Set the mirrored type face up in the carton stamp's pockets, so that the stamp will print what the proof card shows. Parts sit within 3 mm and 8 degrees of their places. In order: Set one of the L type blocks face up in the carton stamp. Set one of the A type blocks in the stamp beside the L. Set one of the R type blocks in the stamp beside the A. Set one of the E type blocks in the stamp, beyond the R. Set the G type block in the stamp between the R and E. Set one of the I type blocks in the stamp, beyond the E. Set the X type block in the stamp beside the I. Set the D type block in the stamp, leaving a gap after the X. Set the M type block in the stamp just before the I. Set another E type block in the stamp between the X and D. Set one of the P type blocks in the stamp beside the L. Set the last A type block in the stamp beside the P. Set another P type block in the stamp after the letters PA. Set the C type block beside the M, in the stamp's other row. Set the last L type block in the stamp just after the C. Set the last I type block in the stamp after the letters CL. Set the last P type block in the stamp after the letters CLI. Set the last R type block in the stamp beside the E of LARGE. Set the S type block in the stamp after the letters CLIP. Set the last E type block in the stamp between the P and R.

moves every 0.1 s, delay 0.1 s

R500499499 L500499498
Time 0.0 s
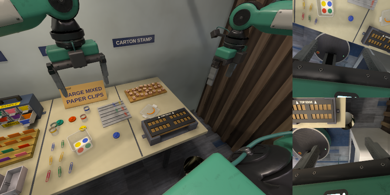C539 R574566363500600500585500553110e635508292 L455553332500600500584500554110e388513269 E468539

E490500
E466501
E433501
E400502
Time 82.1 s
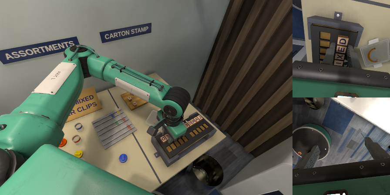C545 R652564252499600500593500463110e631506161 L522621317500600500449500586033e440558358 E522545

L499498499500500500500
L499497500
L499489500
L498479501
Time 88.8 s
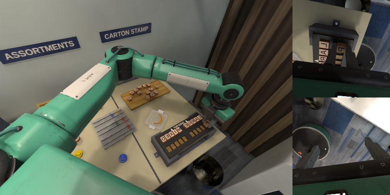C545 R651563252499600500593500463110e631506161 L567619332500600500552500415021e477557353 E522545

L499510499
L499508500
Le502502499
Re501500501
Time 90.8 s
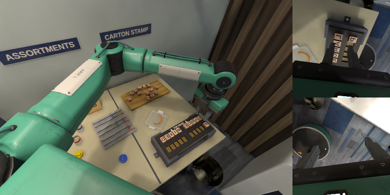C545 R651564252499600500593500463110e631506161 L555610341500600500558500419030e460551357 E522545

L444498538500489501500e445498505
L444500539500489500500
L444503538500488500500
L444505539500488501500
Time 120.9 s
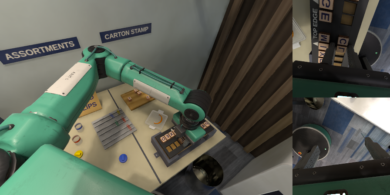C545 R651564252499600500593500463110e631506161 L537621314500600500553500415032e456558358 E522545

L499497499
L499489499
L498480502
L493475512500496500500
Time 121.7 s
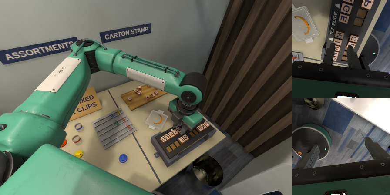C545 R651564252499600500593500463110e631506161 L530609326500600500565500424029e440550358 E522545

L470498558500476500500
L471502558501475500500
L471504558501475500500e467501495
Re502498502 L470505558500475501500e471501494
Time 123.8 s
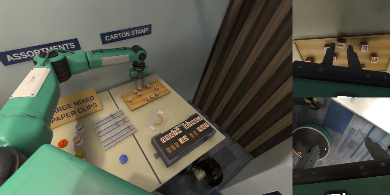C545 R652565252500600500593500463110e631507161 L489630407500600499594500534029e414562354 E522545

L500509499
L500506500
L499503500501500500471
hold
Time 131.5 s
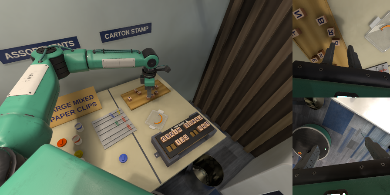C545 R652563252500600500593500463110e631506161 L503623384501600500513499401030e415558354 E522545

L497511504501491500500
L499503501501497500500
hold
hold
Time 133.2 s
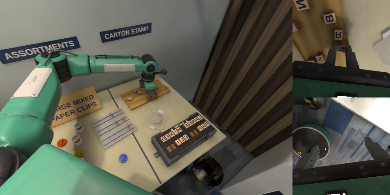C545 R652563252499600500593500463110e631506161 L502627385500600500520500402021e415560354 E522545

L504471485500516500500e501484501
L508474472500529500500
L511477461500541500500
L513482454500548500500
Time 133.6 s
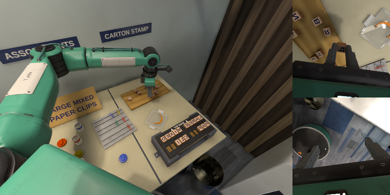C545 R652563252499600500593500463110e631506161 L506616374500600500481500402021e415555354 E522545

L514485452500550500500e510494503
L515489451499551500500e512494503
L515491451499551500500e517496504
L515494450500551500500e520497504
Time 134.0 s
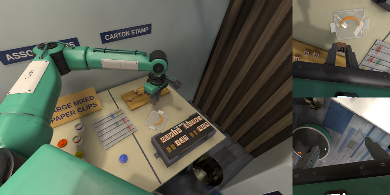C545 R652564252499600500593500463110e631506161 L512612354499600500419499441021e420553355 E522545

Re501499502 L515493450500551500500e522496505
L514496450499551500500e524500505
L515497450499551499500e529500504
L515500450500552499500e531502504
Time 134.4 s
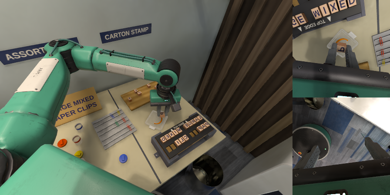C545 R652564252500600500593500463110e631506161 L520611333499600500401499512021e430552357 E522545

L514500450500551500500e535500503
L514501453500548500500
L512505457499544500500
L509506468499533500500
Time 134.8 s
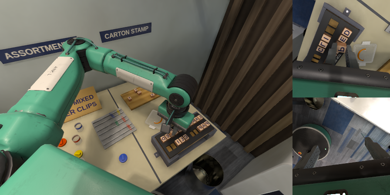C545 R651563252499600500593500463110e631506161 L526610314499600501433499574021e445552359 E522545

L505507478499521499500
L502504489500510499500
hold
hold
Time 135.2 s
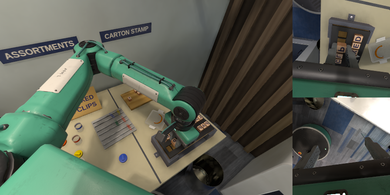C545 R651563252500600500593500463110e631506161 L528613308500600500449500586021e450553358 E522545

L499500500
hold
L499505500
L499510500499499500500
L499512500
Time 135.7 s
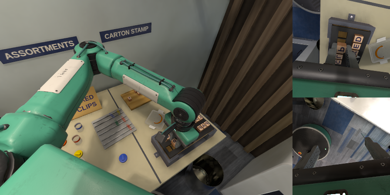C545 R651563252499600500593500463110e631506161 L528615308500600500448500585021e450555358 E522545

L499511500
L499510499
L499510499
L499510499
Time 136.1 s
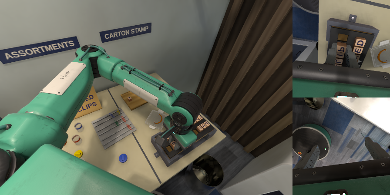C545 R651563252499600500593500463110e631506161 L528620308500600500448500585021e450558358 E522545

L499510500
hold
L499509500
hold
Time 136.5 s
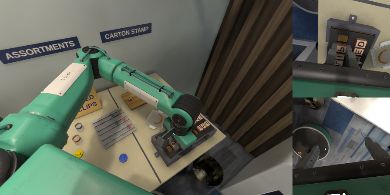C545 R652563252500600500593500463110e631506162 L528620308500600500448500585021e451558359 E522545

hold
L499504499
L499501499500500500511
L499500499
hold
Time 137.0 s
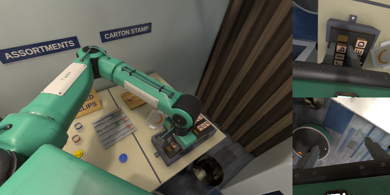C545 R651563252499600500593500463110e631506161 L528620308499600500448500585032e451558358 E522545

hold
L499497500
L499489500
L499480502500499500500
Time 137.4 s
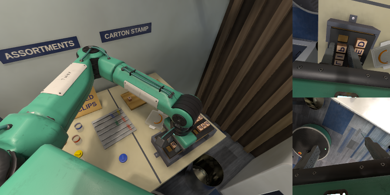C545 R651563252500600500593500463110e631506161 L528619308499600500448500585032e451557358 E522545

L497475510500496500500e490482500
L494476522500491500495
L490482539500484500500
L487489553500478500500
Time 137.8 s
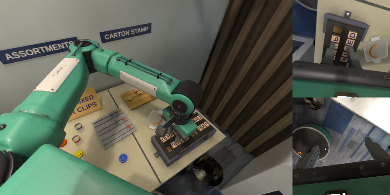C545 R651564252499600500593500463110e631506161 L526610317500600500437500578027e443552359 E522545

L486495559500474500500
L486499559500472500500
L486503559501471500500
L486506559501471500500e476502497
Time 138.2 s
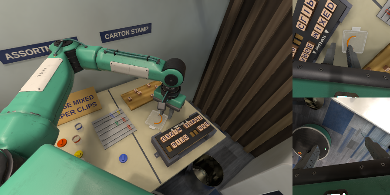C545 R652564252499600500593500463110e631506161 L520609343500600499412500547027e428552357 E522545

Re501500502 L486509558501472500500e482502497
L486511559501471500500e486505498
L486514558501471500500e490509499
L487514557501472499500e495506499
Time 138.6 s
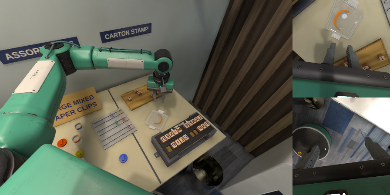C545 R652564252500600500593500463110e631506161 L514614367500600499400500506027e422555356 E522545

L487521553501473500500e500509500
L488523549501476500500
L491525535501482500500
L495522520501489500500
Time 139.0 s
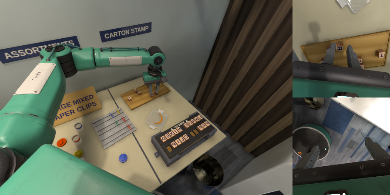C545 R652563252499600500593500463110e631506161 L509622387500600500404500472027e422558356 E522545

L498513507
L499504501500499499500
L500500499
hold
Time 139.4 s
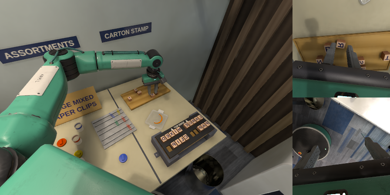C545 R652563252500600500593500463110e631506161 L508626389501600499405500467027e422560356 E522545

hold
hold
L499504500501500501500
L499509500
L499511499
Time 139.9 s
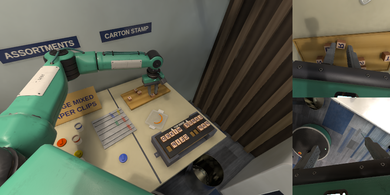C545 R652563252500600500593500463110e631506161 L509628390500600500405500467027e423561356 E522545

L499508499
L499505499
L499503500500500500473
hold
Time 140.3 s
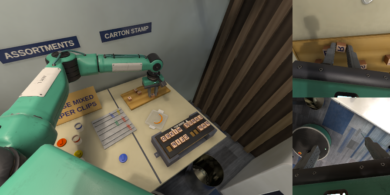C545 R652563252499600500593500463110e631506161 L509631389499600500405500467027e423562356 E522545

hold
hold
L499497499
L499488499
L500477498500501500500e501486501
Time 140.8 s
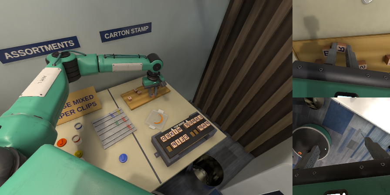C545 R652563252499600500593500463110e631506161 L508629389499600500405500467021e423561356 E522545

L505468490500505500500e502484501
L512466479500510500500e506485502
L520470464500519500500e510486503
L527475452500527500500
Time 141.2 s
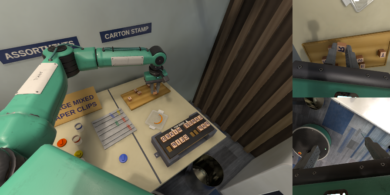C545 R652563252499600500593500463110e631506161 L514617381499600500402500482021e425555356 E522545

L531480446500531500500
L532487444499533500500
L532490444499534500500
L532492443500534500500e535497503
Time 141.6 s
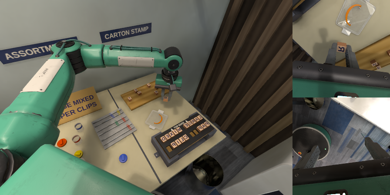C545 R652564252499600500593500463110e631506161 L528611358499600501405499530021e435553358 E522545

Re502500502 L533495442500534499500e539496501
L532498443499533499500e543497499
L531502444499532500500
L530501448500530500500
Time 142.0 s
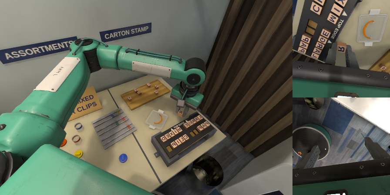C545 R651563252499600500593500463110e631506161 L542609334500600501430499571021e453551358 E522545

L523505458500522499500
L515508471500513499500
L507506486499506500500
hold
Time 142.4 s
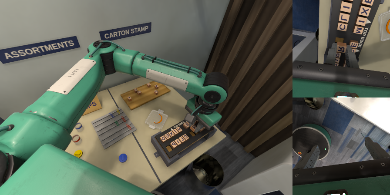C545 R651563252499600500593500463110e631506161 L550612322500600501448499586021e464553357 E522545

hold
hold
L499505499
L499510499500499499500
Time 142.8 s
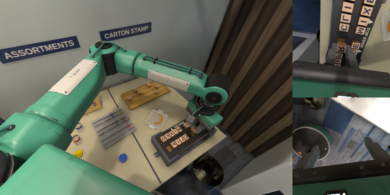C545 R651563252500600500593500463110e631506161 L550613322500600500448500586021e464554356 E522545

L499512499
L499511500
L499510500
L499510500
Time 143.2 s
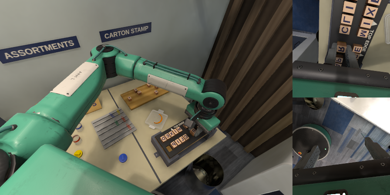C545 R651563252499600500593500463110e631506161 L550618322500600500448500585021e464557356 E522545

L499510499
L499510499
L499508499
hold
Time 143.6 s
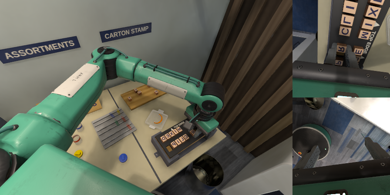C545 R651563252500600500593500463110e631506161 L550620322500600500448500585021e465558357 E522545

hold
hold
L499504499
L499500499500500500512
L499499499
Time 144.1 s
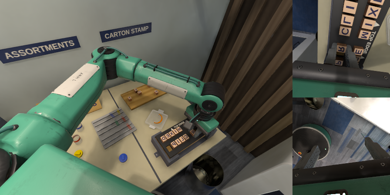C545 R651563252499600500593500463110e631506161 L550620322500600500448500585022e464558356 E522545

hold
hold
L499497500
L499489500e501490500
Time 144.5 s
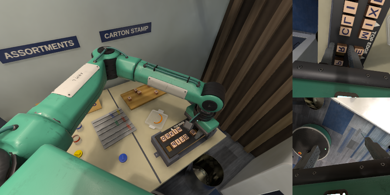C545 R651563252500600500593500463110e631506161 L550619321500600500448500585033e464558356 E522545

L497480502500499500500
L490474510500495500500
L480475522500489500497
L469481537500480500500
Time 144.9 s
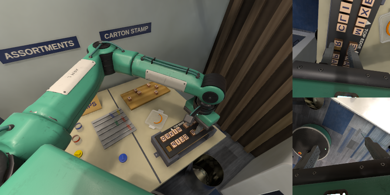C545 R651563252499600500593500463110e631506161 L546610326500600500441500581030e458552358 E522545

L460489547500472500500
L456496552500467500500
L457500552500466500500e449498499
L457503552500466500500
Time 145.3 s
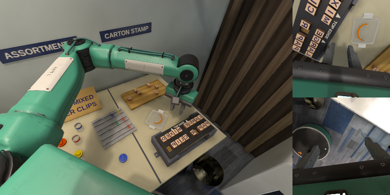C545 R651563252499600500593500463110e631506161 L529608347500600500412500547030e437551358 E522545

L457505552500466500500
L456508552500465501500
L457510551500465501500e465505493
L457513551500466500500e468505493
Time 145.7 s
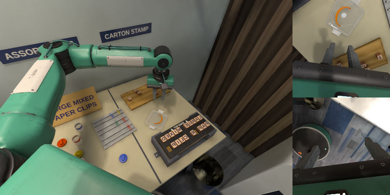C545 R652564252499600500593500463110e631506161 L511612369500600499400500498030e419554355 E522545

L457515550501466500500e473505492
L458520549501467500500e478508493
L463522545501470500500
L472525533500477500500
